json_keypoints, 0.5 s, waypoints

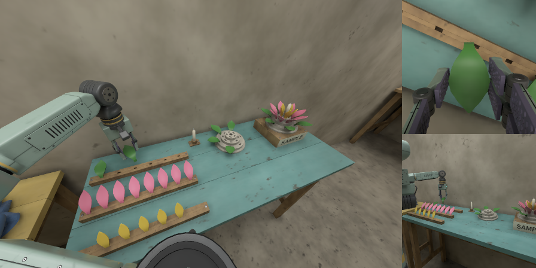R 672 178 939, 0 1 -100, -51 86 0, 44. Base. Camera 238 -21 1350, 74 -18 -65, -24 -97 0
{"arm": {"points": [671.2, 176.8, 1059.5, 688.4, 150.0, 939.4, 655.3, 205.1, 939.5]}, "base": [0.0, 0.0, 0.000]}

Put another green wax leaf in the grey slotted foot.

{"arm": {"points": [665.5, 26.9, 1059.4, 696.3, 24.4, 939.2, 633.7, 33.0, 939.6]}, "base": [0.2, 0.0, 0.000]}
